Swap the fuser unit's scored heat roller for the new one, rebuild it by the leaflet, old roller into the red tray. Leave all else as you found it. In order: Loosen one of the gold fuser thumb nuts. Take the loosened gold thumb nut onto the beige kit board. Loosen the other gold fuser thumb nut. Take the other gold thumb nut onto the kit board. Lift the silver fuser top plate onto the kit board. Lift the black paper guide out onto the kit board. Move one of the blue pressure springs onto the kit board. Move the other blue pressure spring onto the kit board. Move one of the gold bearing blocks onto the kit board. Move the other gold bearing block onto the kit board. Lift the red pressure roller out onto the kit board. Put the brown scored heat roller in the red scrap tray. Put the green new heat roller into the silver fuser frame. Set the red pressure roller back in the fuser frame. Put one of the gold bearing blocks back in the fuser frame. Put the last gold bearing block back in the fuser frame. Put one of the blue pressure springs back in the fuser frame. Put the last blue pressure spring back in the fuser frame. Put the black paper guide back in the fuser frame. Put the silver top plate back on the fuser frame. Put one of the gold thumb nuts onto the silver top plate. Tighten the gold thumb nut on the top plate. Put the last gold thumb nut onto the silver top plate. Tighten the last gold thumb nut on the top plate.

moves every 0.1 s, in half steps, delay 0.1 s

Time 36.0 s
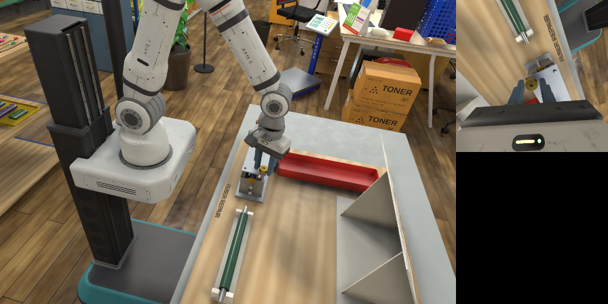C539 R536653420500600500427500568032e476525435

R500498500503618500500
R500500500503618500500
R500500500500616500500
R500500500500616500500
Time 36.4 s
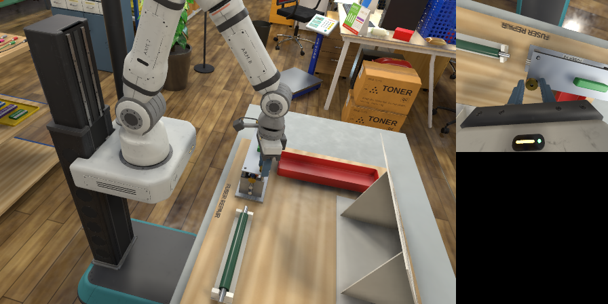C539 R536653420500600500513500599032e476525435

R500500500501616499500
R499500499503618500500
R500500500503618500500
R500500500500616500500
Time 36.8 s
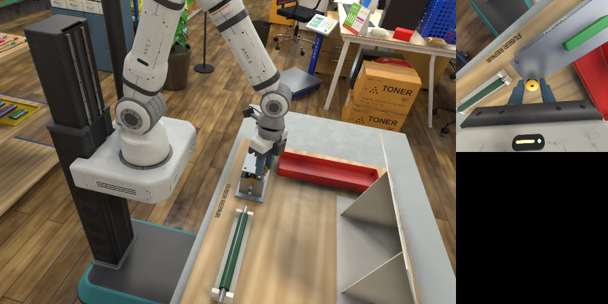C539 R536653420500600500576500565032e476525435

R500500500500616500500
R499498501501616499500
R500498500501618499500
R500500500501618501500
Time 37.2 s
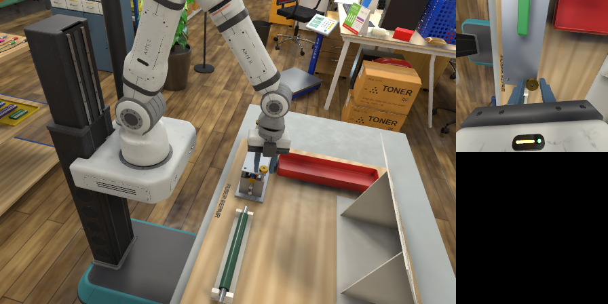C539 R536653420500600500597500476032e475525435

R500500500501616501500
R500500500501616499500
R500500500501606499483
R500500500500566500500
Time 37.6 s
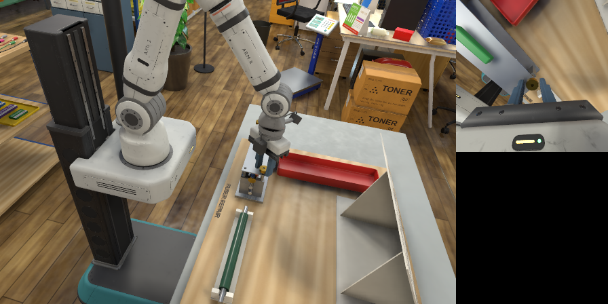C539 R536653420500600500547500411032e476525435

hold
hold
R499498501500500500500
hold
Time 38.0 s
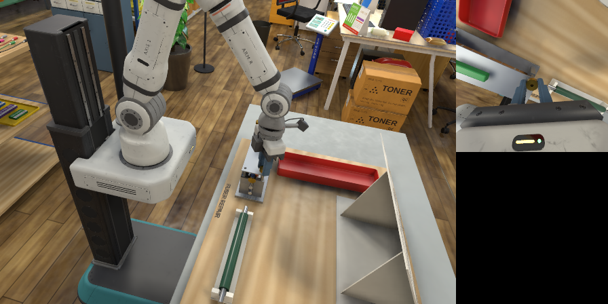C539 R536653420500600500529500404023e476525435

R499498501500490500500
R499498501500448500500
R499498501500406500490
R499498501500386500500
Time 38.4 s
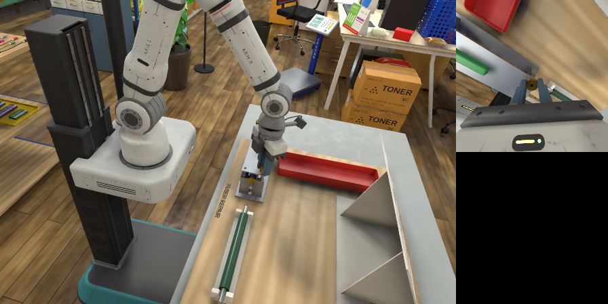C539 R536653420500600500559500419023e476525435

R499498501499382499500
R499498501499382499500
R499498501497382500500
R499498501497382500500
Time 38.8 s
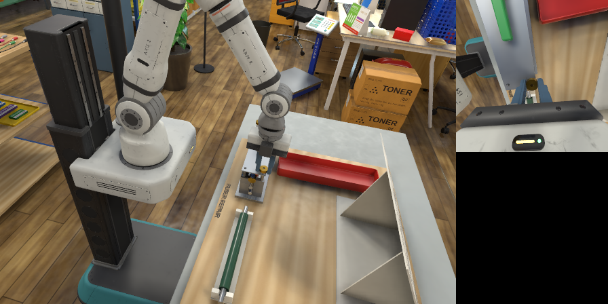C539 R536653420500600500598500479023e476525435

R499498501499380499500
R499498501500380500500
R499498501499382501500
R499498501497382500500
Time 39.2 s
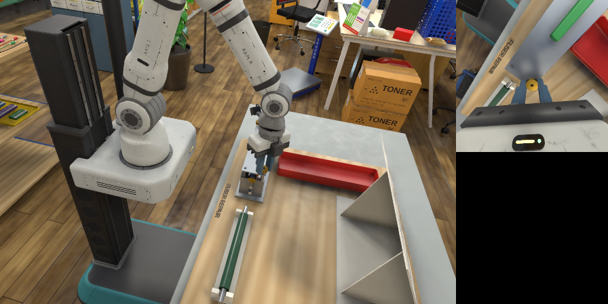C539 R537653420500600500573500568023e476525435

R499498501499382499500
R499498501499380501500
R499498501499380501500
R499498501499382499500
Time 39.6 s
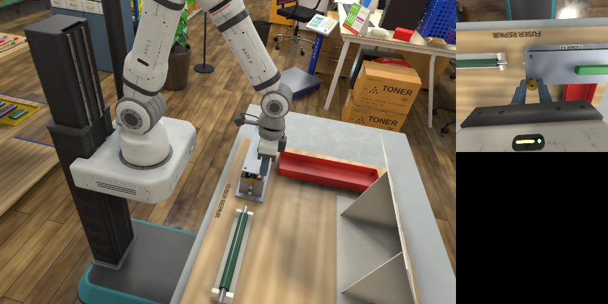C539 R537653420500600500497500600023e476525435

R499498501499382499500
R499498501497382500500
R499498501497382500500
R499498501497382500500
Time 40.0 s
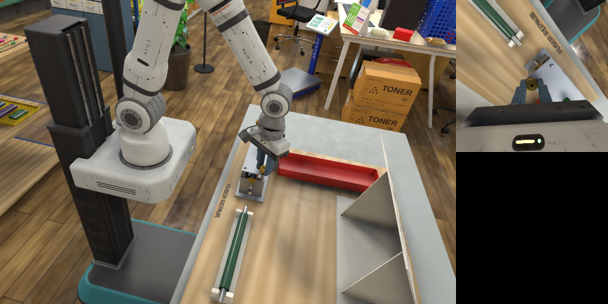C539 R536653420500600500423500564023e476525435

R499498501497382500500
R499498501499382499500
R499498501499382499500
R499498501499382499500
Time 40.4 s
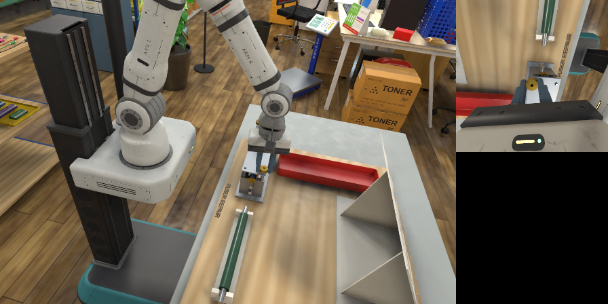C539 R536653420500600500401500486023e476525435

R499498501499382499500
R499498501499382499500
R499498501499392499500
R499498501500432500500
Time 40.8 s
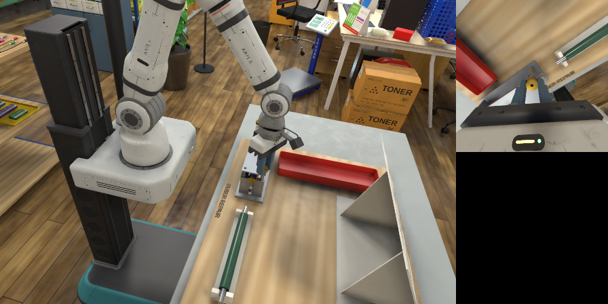C539 R536653420500600500443500418023e476525435

hold
hold
R499498501500500500510
R499498501500500500509
hold
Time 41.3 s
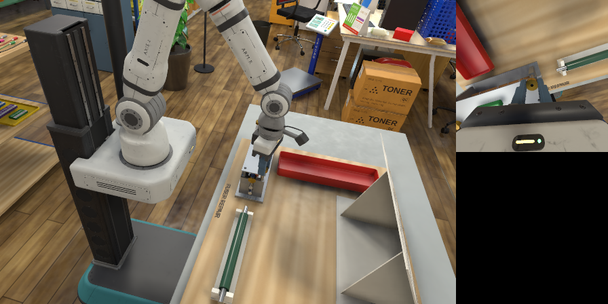C539 R536653420500600500452500412023e476525435

hold
R500500500
R501500499500528500500
R501500499500574500500
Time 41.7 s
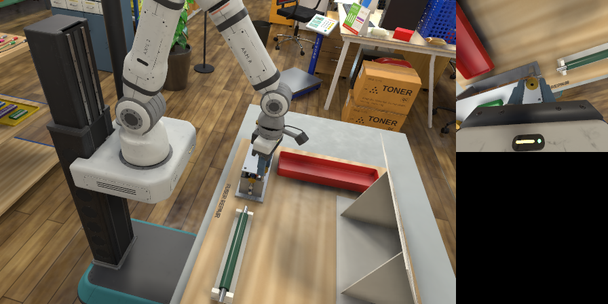C539 R536653420500600500451500413032e476525435

R500500500500606500500
R500500500500616500500
R500500500501618499500
R499500499503618500500
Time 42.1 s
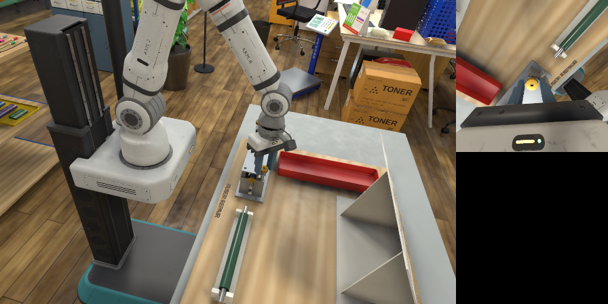C539 R536653420500600500405500469032e476525435

R499500499501616501500
R500500500501616501500
R501500501500616500500
R500498500500618500500
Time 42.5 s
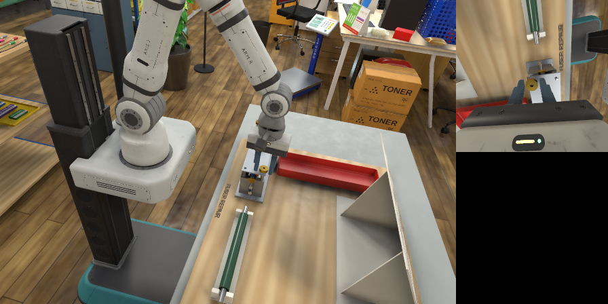C539 R536653420500600500414500551032e476525435

R500498500500618500500
R500500500501616499500
R500500500501616499500
R500500500503616500500
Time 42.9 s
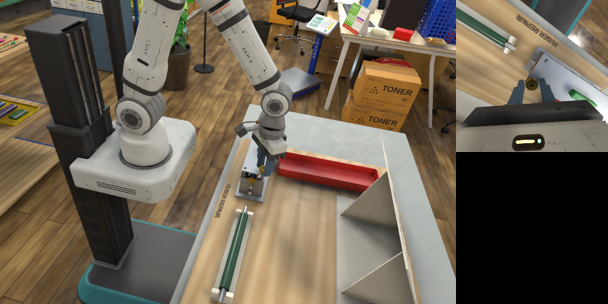C539 R536653420500600500481500598032e476525435

R500500500501618501500
R500500500500618500500
R500500500500616500500
R499498501501616499500
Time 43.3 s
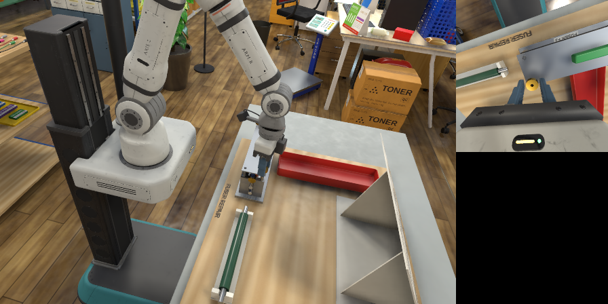C539 R536653420500600499561501579032e476525435

R500500500501616499500
R500500500501616499500
R500500500503618500500
R500500500503618500500
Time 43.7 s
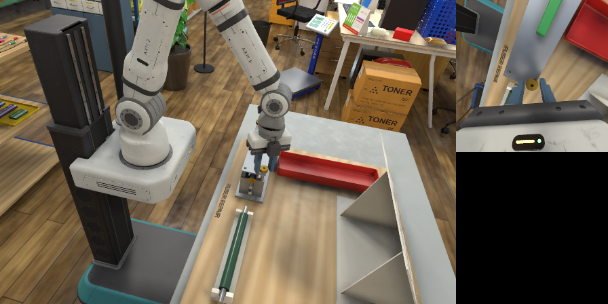C539 R536653420500600500598500518032e476525435

R500500500500616500500
R500500500500616500500
R500498500500616500500
R499498499501616499483
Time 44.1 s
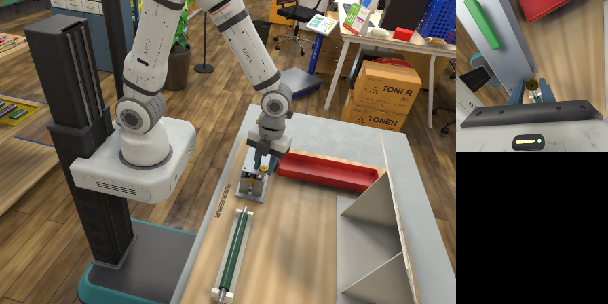C539 R536653420500600500571500430032e476525435

R500500500501588499500
R500500500500544500500
R500500500
R500500500500500500500
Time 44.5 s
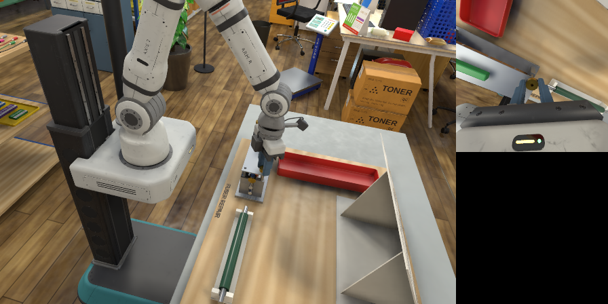C539 R536653420500600500528500404024e476525435

hold
hold
R500500500500468500500
R500500500500420500500
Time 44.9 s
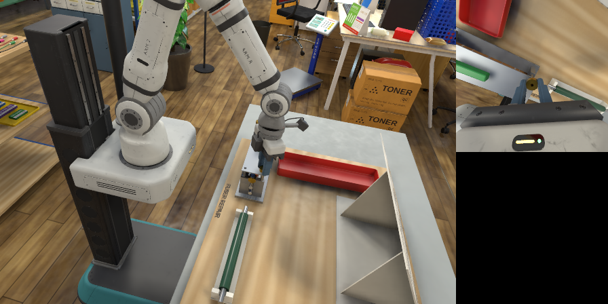C539 R536653420500600500536500407023e476525435

R500500500500388500500
R500500500500378500500
R500500500497376500500
R499500501497376500500
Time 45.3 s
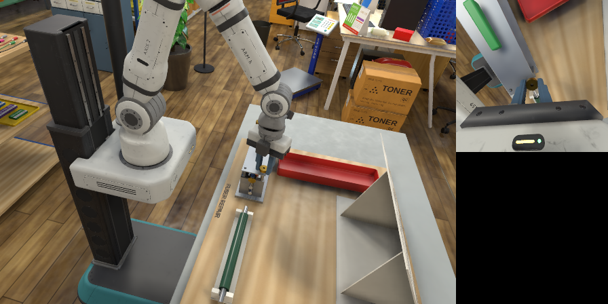C539 R536653419500600500594500465023e476525435

R499500501497378500500
R499500501500378500500
R499500501500376500500
R499500501499376501500
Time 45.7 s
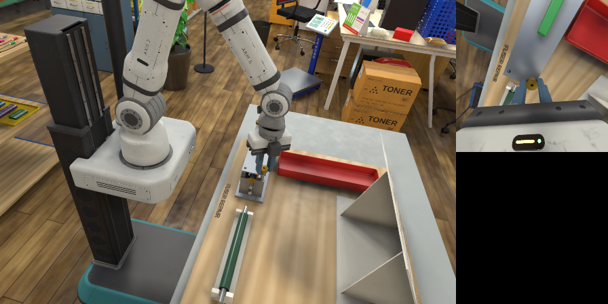C539 R537653420500600500586500551023e476525435

R499500501499376501500
R499500501497376500500
R499500501497376500500
R497500500497378500500
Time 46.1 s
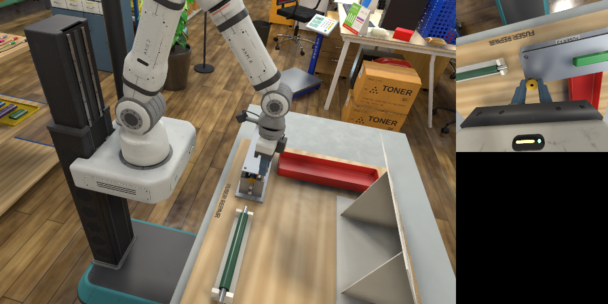C539 R537653420500600500514500599023e476525435

R497500500499378501500
R497500500497376500500
R497500500497376500500
R497500500497376500500
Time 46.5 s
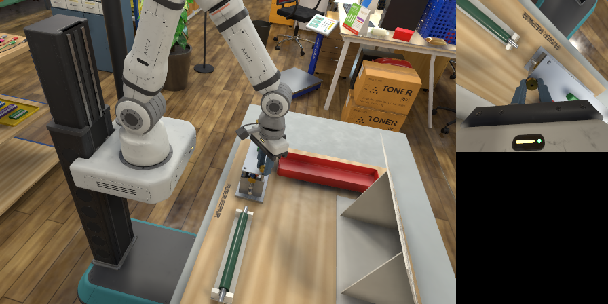C539 R537653420500600500432500573023e476525435

R499500499497376500500
R499500499497376500500
R500498500497378500500
R500498500499378501500
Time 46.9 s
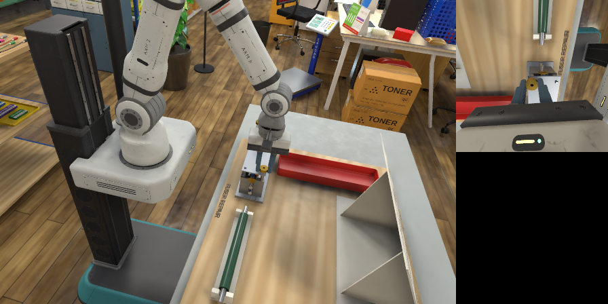C539 R536653420500600500400500504023e476525435

R500496500500376500500
R500496500500376500500
R500498500499408499500
R500498500500456500500
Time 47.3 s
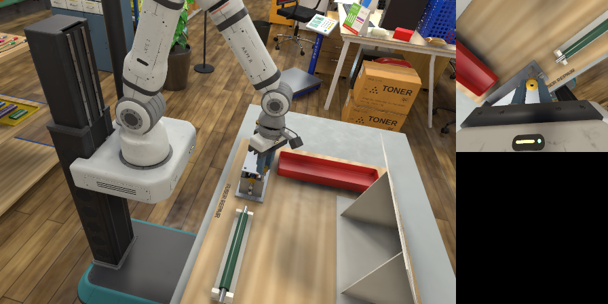C539 R536652420500600500433500426023e475525435

hold
hold
R500498500
R500482500500502500500
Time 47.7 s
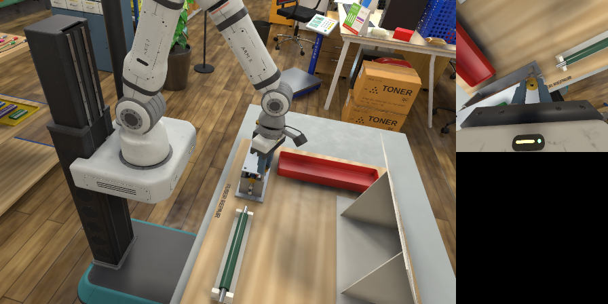C539 R536652420500600500440500420023e475525435

R497466497500508500500
R488468489500536500500
R477482478500566500500
R463504463500584500500
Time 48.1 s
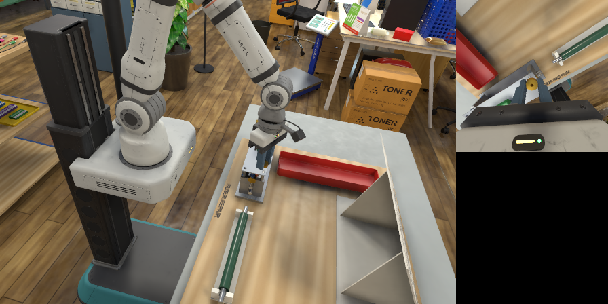C539 R534647417500600500423500437023e469523436

R453522453500594500500
R445538448500598500500
R444546445500598500500
R443552444500596500500
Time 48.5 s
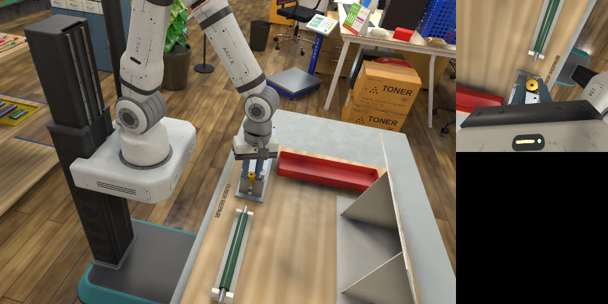C539 R523653407500600501400500501023e469523433

R443558444499598501500
R444564445499598501500
R446568447500598500500
R452572452500596500500
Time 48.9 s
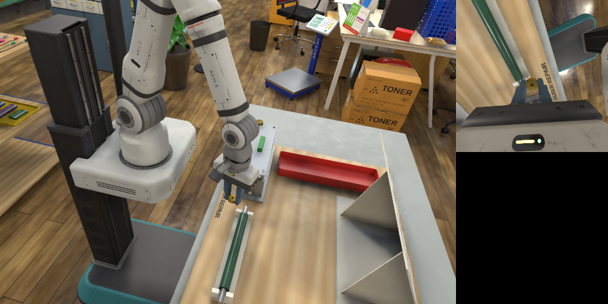C539 R513665397500600500419500559023e473525426

R459572459499588501500
R475564477499562501500
R490550490500534500500
R499532499500514500500
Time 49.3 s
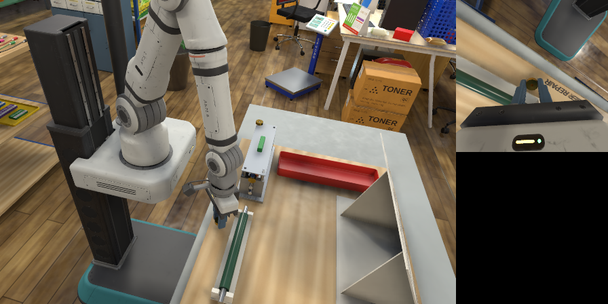C539 R506680390500600500463500593023e483533411

R500518500
hold
hold
R500500500500500500500
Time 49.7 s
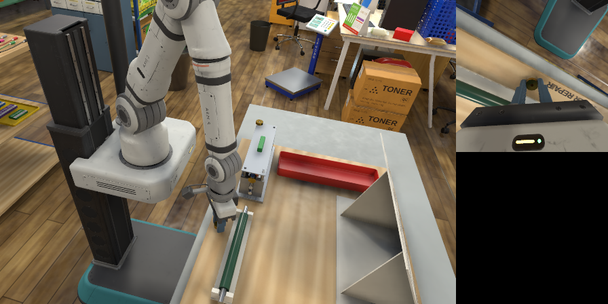C539 R506681390500600500465500594023e484534409

hold
hold
hold
R500500500500500500510
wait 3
R500498500
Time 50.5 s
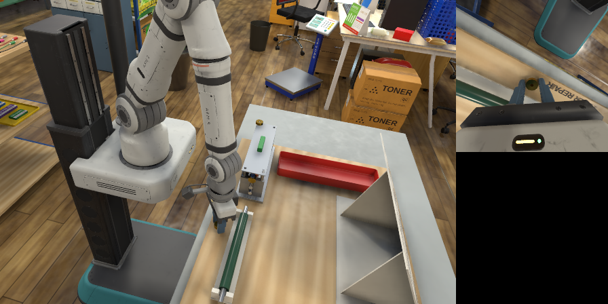C539 R506681390500600500465500594033e484534409

R500484500
R499466501
R502438510500510500500
R506414522500522500500
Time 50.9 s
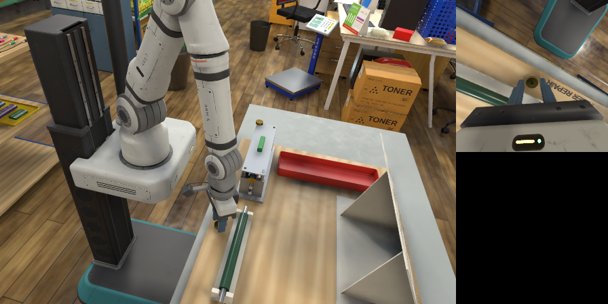C539 R506677391500600500466500594033e479530415

R514406543500536500500
R522414564503544500500
R528430581503548500500
R531444592503550500500
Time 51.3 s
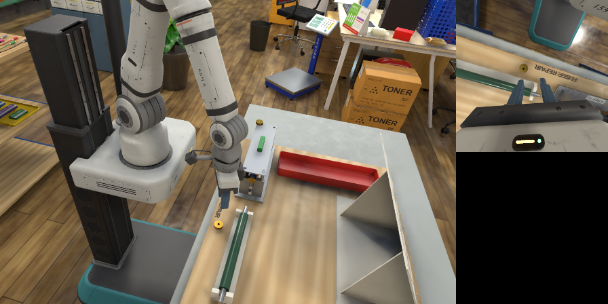C539 R510658401500600500492500600033e464523432

R534456601501550499500
R536464605503550500500
R537472606503550500500
R537478606503550500500
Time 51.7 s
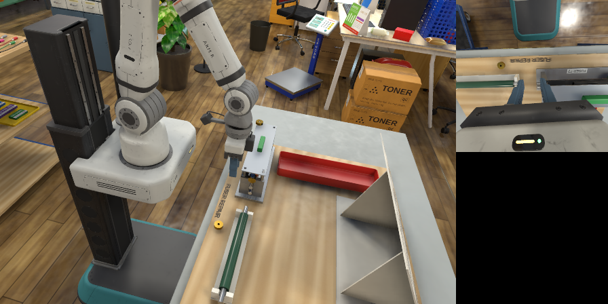C539 R517649421500600499528501596033e457521440

R537482609503550500500
R536486611503550500500
R536490611503550500500
R537494609503552500500
